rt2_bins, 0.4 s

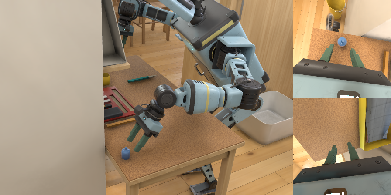R 517 -181 129, 21 -2 -98, 95 24 20, 35. L 607 574 51, 53 9 -84, 17 -99 1, 53. Base. Camera 845 1503 796, -25 -83 -50, -96 26 4

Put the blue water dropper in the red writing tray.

0 128 128 128 128 128 128 175 146 133 114 128 128 128 143 128 128 128
